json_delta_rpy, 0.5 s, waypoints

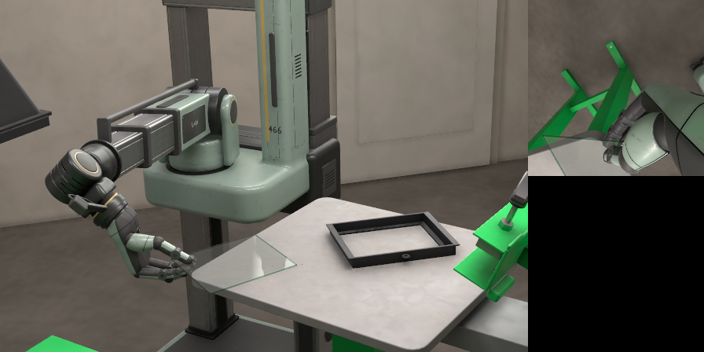R 612 376 940, -31 94 -14, 5 -13 -99, 0, tips 16 40 124, 24 53 126, 5 53 125, -13 53 122. Camera 1632 1186 1575, -79 -50 -35, -52 85 -5

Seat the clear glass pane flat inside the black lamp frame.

{"arm": {"position": {"x": -6.3, "y": 12.4, "z": 89.4}, "rotation": {"roll": 0.0, "pitch": 0.3, "yaw": -0.1}, "grip": 0.01, "thumb": {"thumb_x": 2.9, "thumb_y": 31.7, "thumb_z": -16.9}, "index": {"index_x": -4.6, "index_y": -19.2, "index_z": -9.2}, "middle": {"middle_x": 0.2, "middle_y": -7.9, "middle_z": -4.7}, "ring": {"ring_x": 0.7, "ring_y": -5.5, "ring_z": -2.3}}}
